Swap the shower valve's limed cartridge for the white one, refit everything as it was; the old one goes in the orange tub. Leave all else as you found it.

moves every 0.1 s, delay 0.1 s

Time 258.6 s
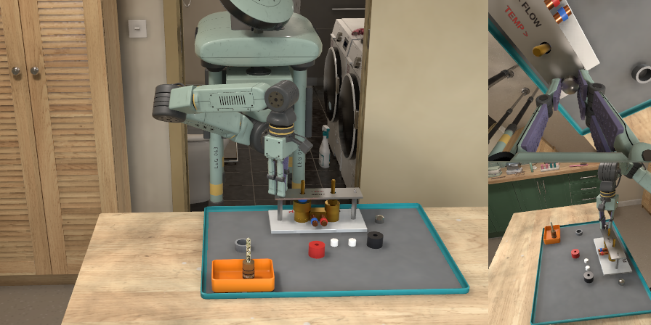C522 R522689672500600500431500427022e448647720

R500500500500552500500e500500500
R500500500500552500500e500500500
R500500500500552500500e500502498
R500500500500551500500e500501499
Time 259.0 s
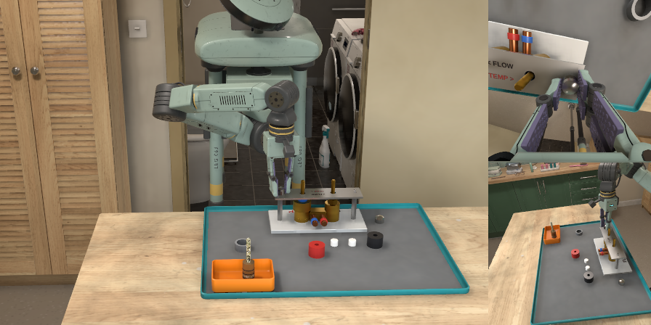C522 R522689672500600500400500499022e448648719

R500500500500552500500e500498501
R500500500500552500500e500500500
R500500500500551500500e500502499
R500500500500553500500e500500500
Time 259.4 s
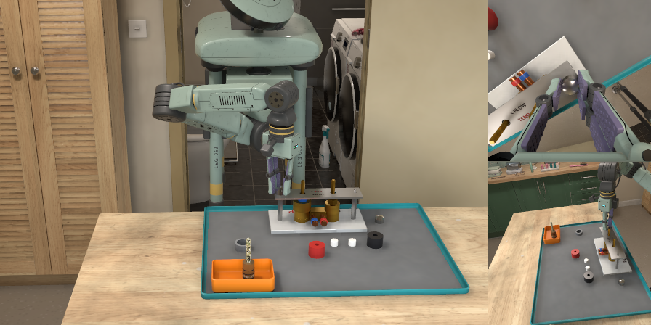C522 R522689671500600500422500562023e448648720

R500500500500548500500e501498500
R501499500500536500500e500502498
R501499500500524499500
R501500500500512499500
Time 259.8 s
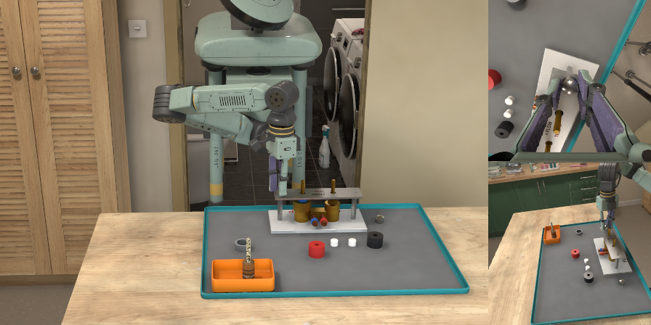C522 R522689671500600500471500596023e448648719

hold
hold
R500499500500501501517
hold
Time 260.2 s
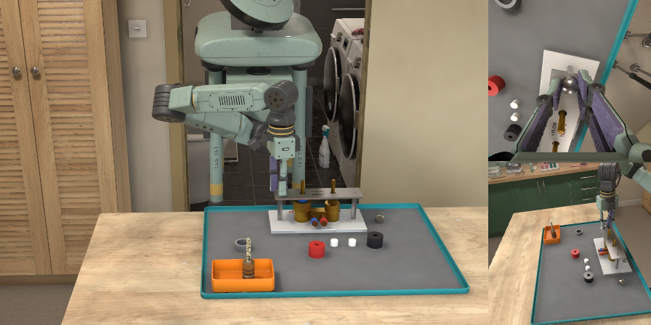C522 R522689671500600500477501597023e448648720

R500500500
hold
hold
hold
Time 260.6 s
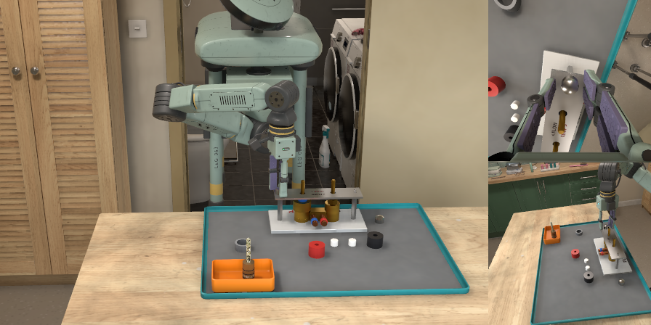C522 R522689671500600500478500597039e448647720

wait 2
R503484500500498500500
R508469500500492500500e510492495
R522469502500475500500e519497482
R537476502500459500500e529502470
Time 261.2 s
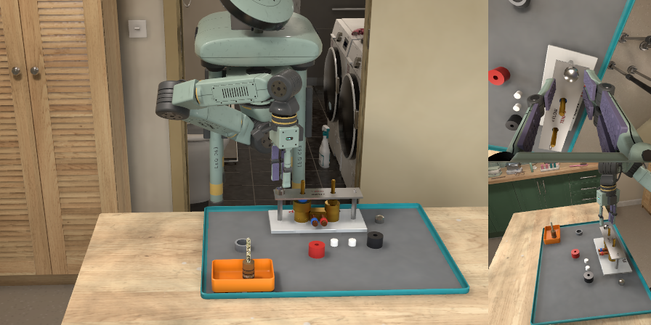C522 R526679672500600499461501592039e452645716

R546485502500450500500
R547492502500448501500
R546497502500449501500
R546500502500449500500
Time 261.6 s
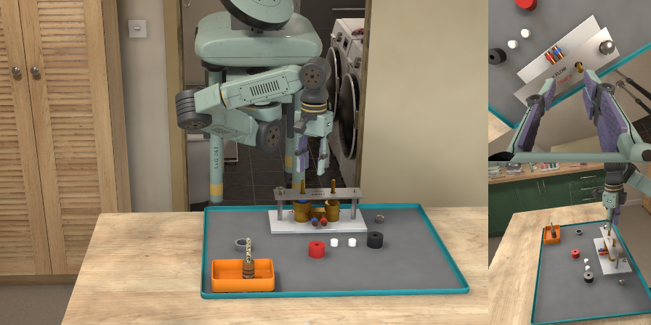C522 R547675672499600500408499539039e469648701

R548503502500447499500
R546506502500449499500e538504482
R546509502500449500500e539504485
R545511503499450500500e540508485
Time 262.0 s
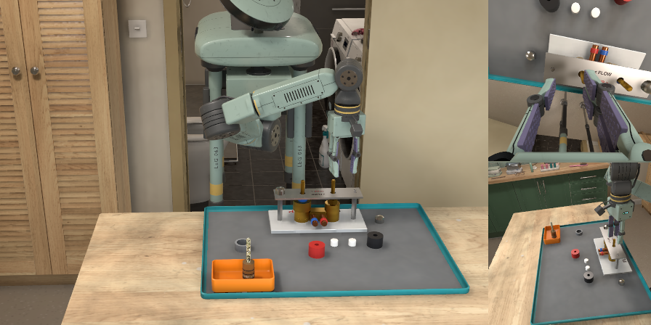C522 R568677673500600500408500460039e487651691

R545518502500450499500e536505490
R543524502500452499500e533509491
R533534501499462499500
R523543500499474499500e511518492
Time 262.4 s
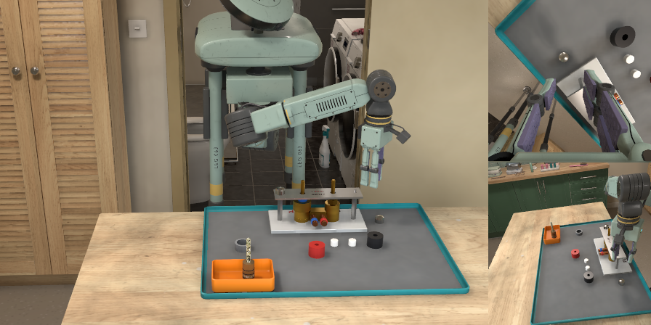C522 R586688674500600500455500411039e502657686

R511543500500487499500e499508497
R502535501
R499520500
hold
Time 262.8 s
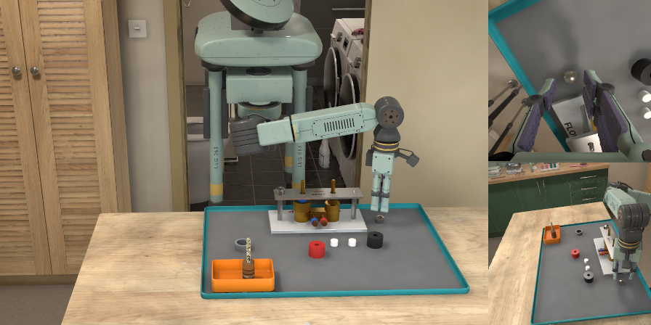C522 R589703674500600500466500406039e501661685

R499500500
hold
R499502500
R499511500
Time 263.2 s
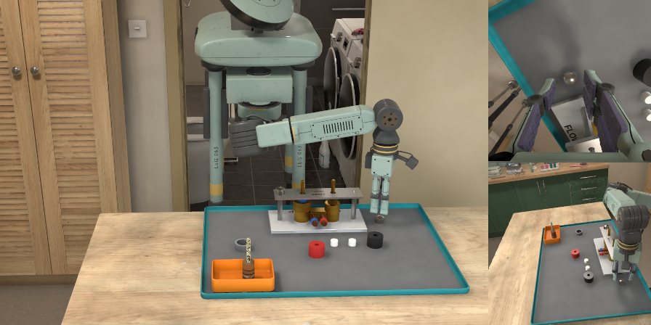C522 R589703674500600500465500406039e501661685

R499521500500500500491
R499521500
R499514500
R500507500
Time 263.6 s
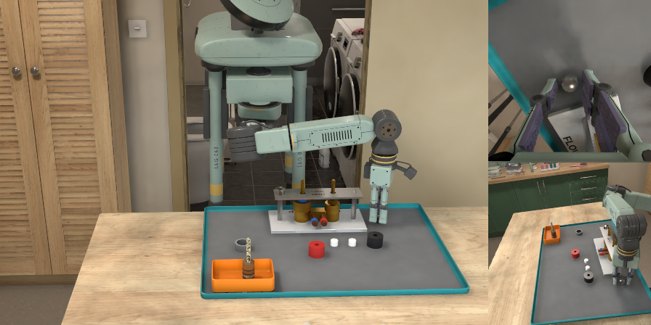C522 R588710674500600500465500406031e500664684

hold
hold
R500500500500500500469
hold
hold
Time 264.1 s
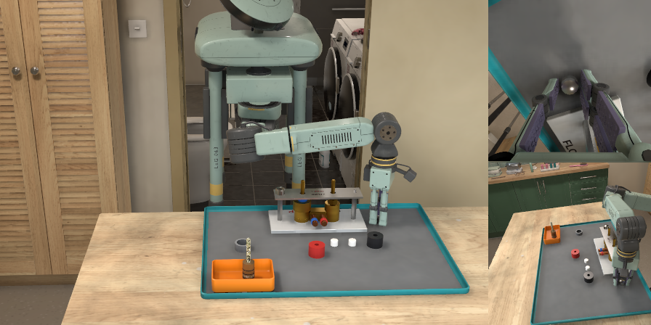C522 R588711674500600500465500406029e499665684

hold
hold
hold
hold
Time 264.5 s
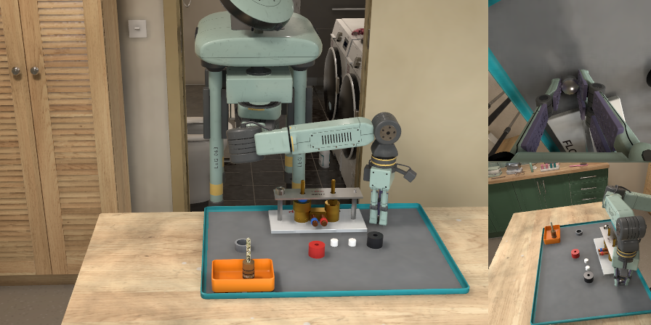C522 R588712674500600500465500406023e499665684

hold
hold
hold
R499483500500495500500
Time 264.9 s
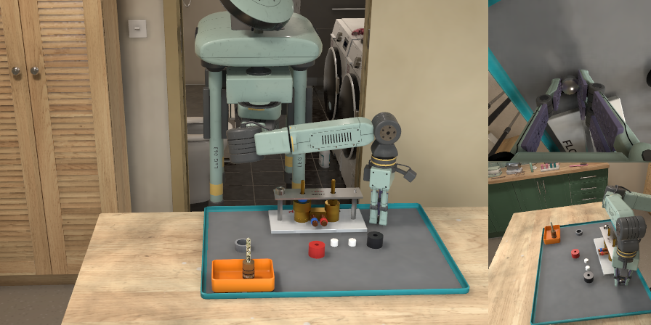C522 R588712674500600500465500406022e499665684

R498466500500488500500
R494458500500473501500
R491459500500458501500
R489467499500452500500e496487505
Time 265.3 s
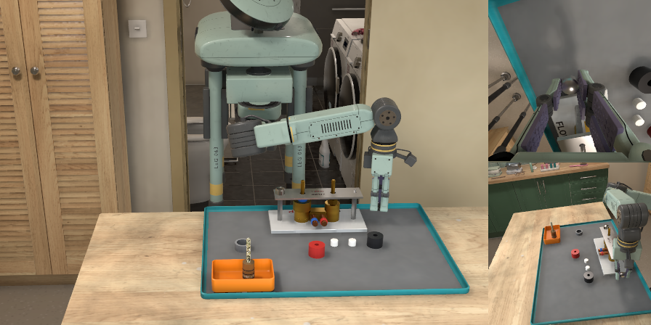C522 R586697674500600500495500400022e500659686

R488474499500449500500e494488505
R489480499500447500500e493490505
R489485499500448501500e493493504
R489489499500448501500e493498502
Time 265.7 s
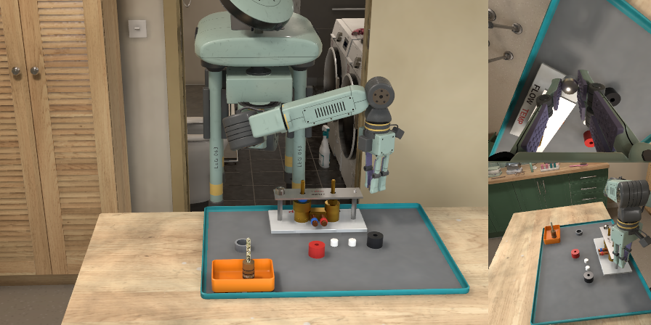C522 R581686673500600500567500426022e497655688

R489491499500447500500e491496503
R489493499500448500500e491497503
R489494499500448500500e491496503
R489497500500448500500e491499502
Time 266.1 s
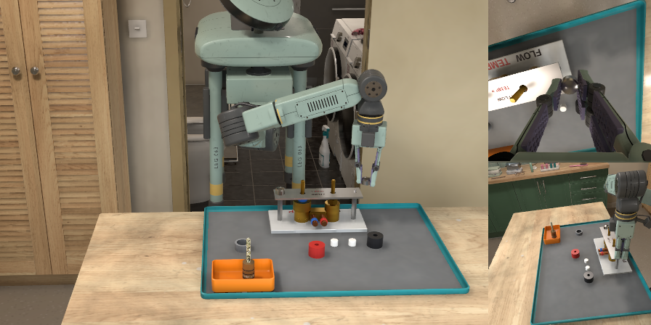C522 R577683673500600500599500486022e494654689

R488499500500448501500e489499503
R489505499500451501500e490506500
R491509499500458500500e489502502
R495507499500474500500e492497503
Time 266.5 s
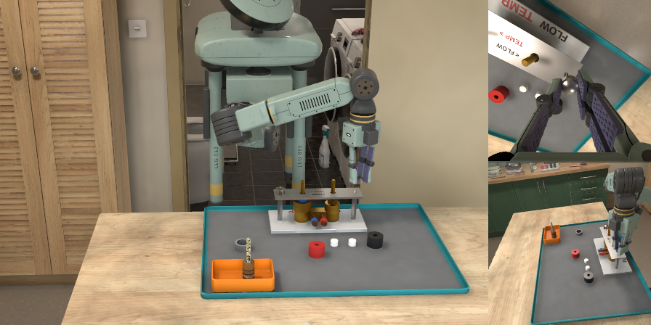C522 R572683673500600500581500559022e490655689

Re497497502
hold
R500500500500500500500
hold
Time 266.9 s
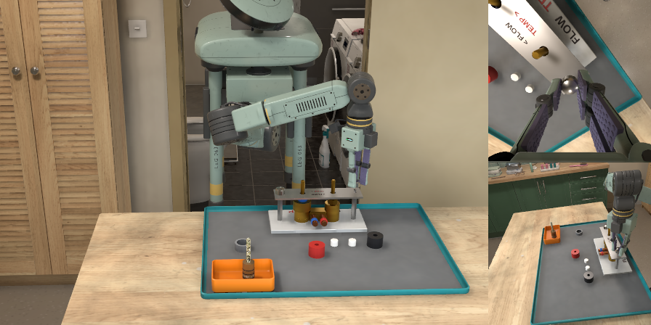C522 R571685673500600500565500576022e488654690

R500501500500503500500
R500503500500505500500
R500505500500504500500
R500507500
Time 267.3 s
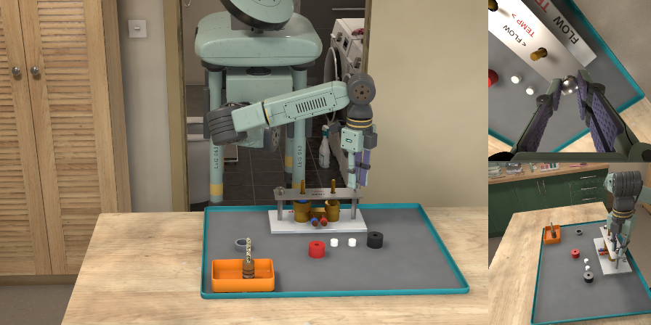C522 R571686673500600500568500573022e487654690

R500509500
R500508500
hold
R500501501
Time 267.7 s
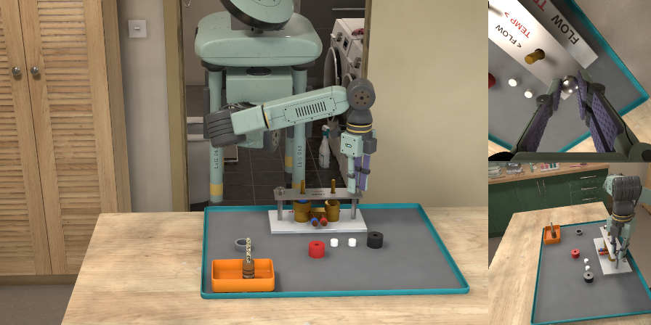C522 R571689673500600500569500573022e487655690

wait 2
R500501500500522500500
R500501500500544500500
R500501500500552500500
R500501500500552500500
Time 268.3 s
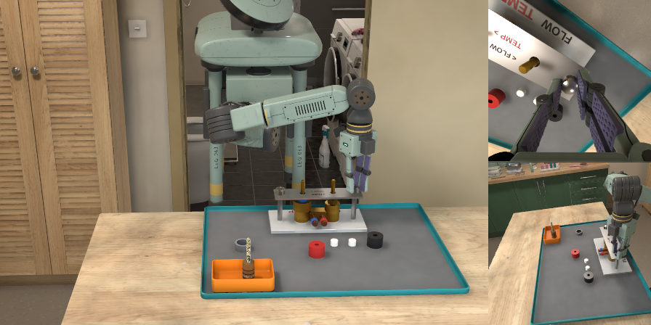C522 R571689673500600500592500538022e486651692

R500501501500553500500e497490506
R500501501500551500500e498494504
R500501501500552500500e499500500
R500501501500552500500e499502499
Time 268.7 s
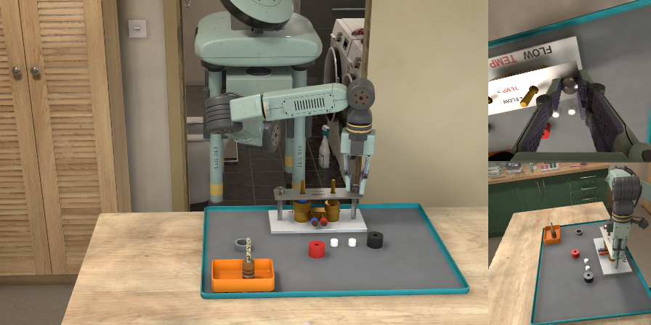C522 R571689673500600500595500470022e485647694

R500501501500551499500e499503499
R500501501500551499500e499500501
R500501501500552500500e499501500
R500501501500553500500e499499500
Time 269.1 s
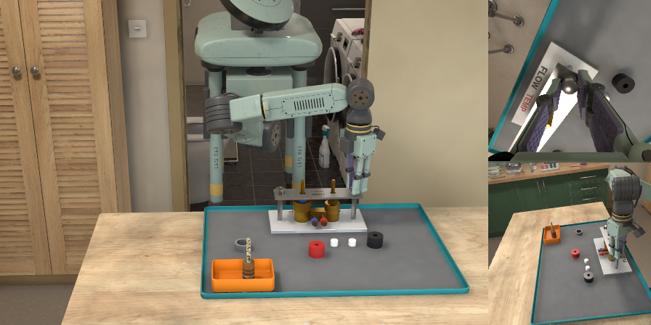C522 R571689673500600500536500407022e485648694

R500501501500552500500e499500500
R500501501500551500500e500504498
R500501501500553500500e500502499
R500501501500553500500e500500500
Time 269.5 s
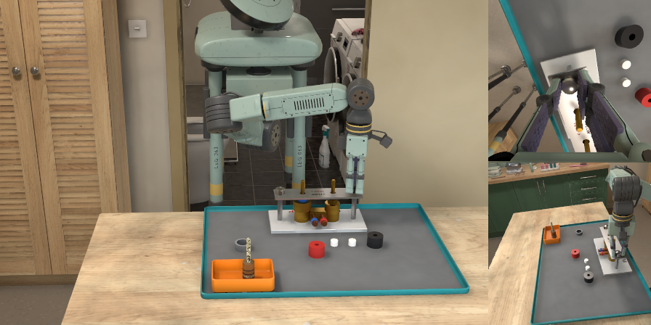C522 R571689673500600500469500405022e485648694

R500501501500551500500e500499501
R501501501500552500500e500501500
R500501501500552500500e500500500
R500501500500553500500e500503498
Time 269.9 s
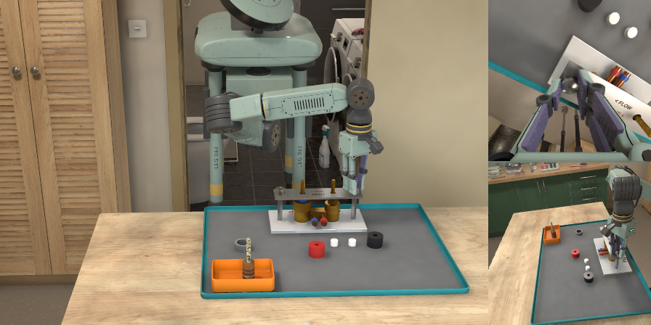C522 R571689673500600500406500466022e485647694

R500501500500552500500e500499500
R500501500500551500500e500501499
R500501500500552500500e500499501
R500501500500550500500e500502499
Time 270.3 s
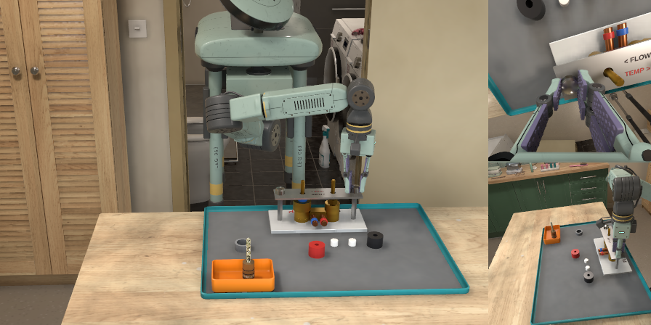C522 R571689673500600500406500534022e485648694

R500501500500541500500e500502499
R500501500500530500511
R500501500500516500500
hold
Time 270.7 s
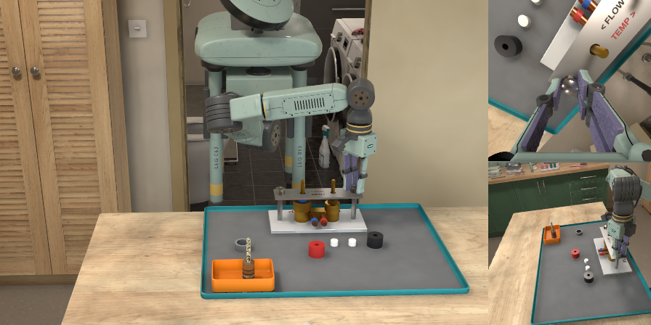C522 R571689673500600500446500584024e485646695

hold
R500499500500496500500
R500500500500477500500
R500500500500456500500
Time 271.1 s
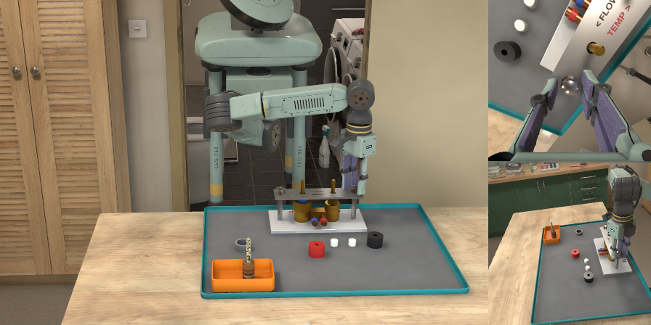C522 R571689673500600500446500584033e485647695

R500500500500448500500e503521489
R500500500500445500500
R500500500500445500500
R500500500500446500500e502506497
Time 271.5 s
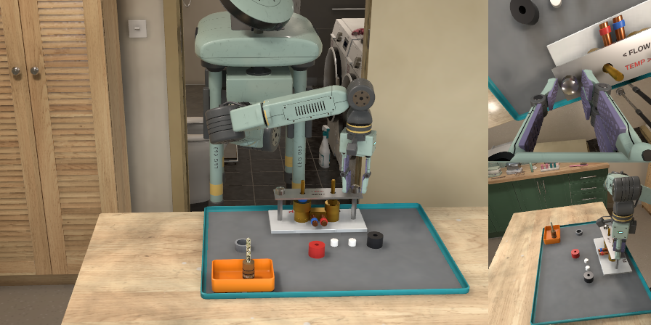C522 R571689673500600500401500515033e487656689

R500500501500446500500
R500500500499445500500e499497501
R500501500499446500500
R499500500500446500500e499496502
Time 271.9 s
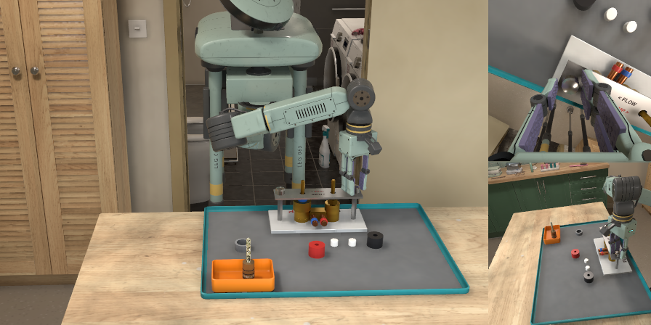C522 R571689673500600499421500438033e487657689

R500500500500445500500
R500499500500446500500e500497501
R500500500500446500500e501499500
R500500499500445500500e499496502
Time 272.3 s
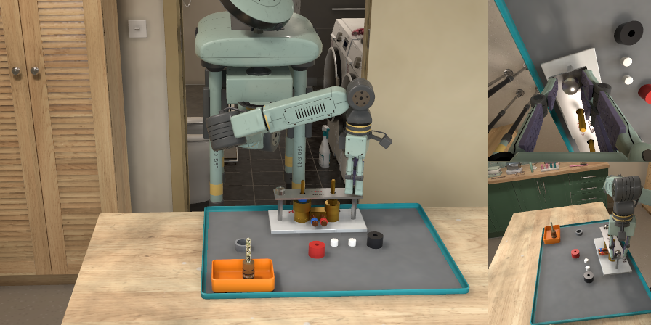C522 R571689673500600500492500400033e486656689

R500500500500445500500
R500499500500447500500e501501499
R500500500500446500500e500500500
R500500500499445500500e500498501
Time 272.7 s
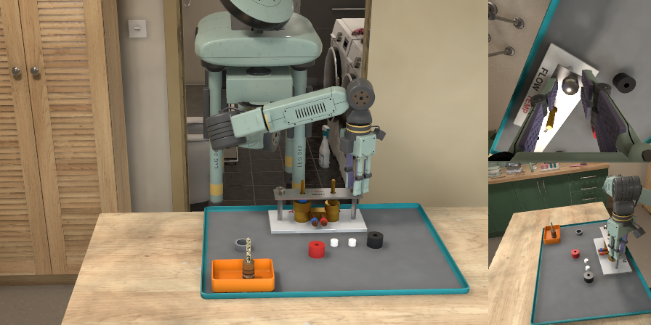C522 R571689673500600500568500427033e487656689

R500500500500445500500e500500500
R500500499500446501500e500498501
R500500499500446500500e501500500
R500500500500445500500e500499500
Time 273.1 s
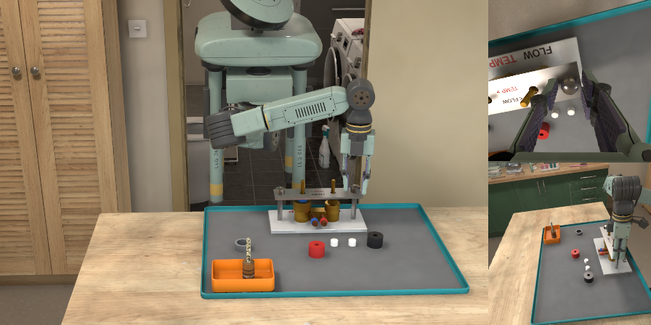C522 R571689673500600500600500490033e487656690

R500500500500445500500e500500500
R500500500500449500500
R500500500500468500500
hold
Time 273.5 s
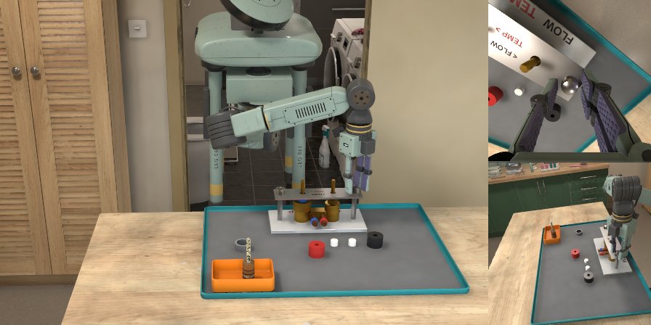C522 R571689673500600500575500566033e487658689

hold
R500500500500500500466
R500500500
hold
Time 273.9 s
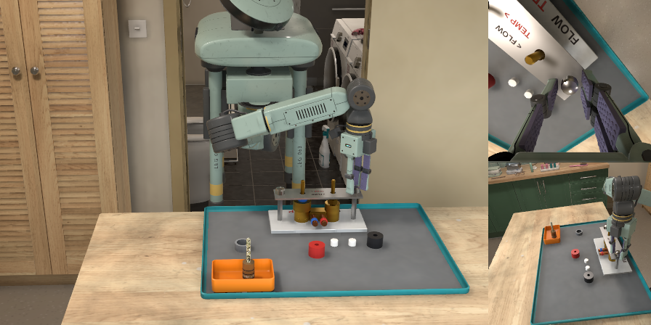C522 R571689673500600500568500573029e487659689

hold
hold
hold
hold
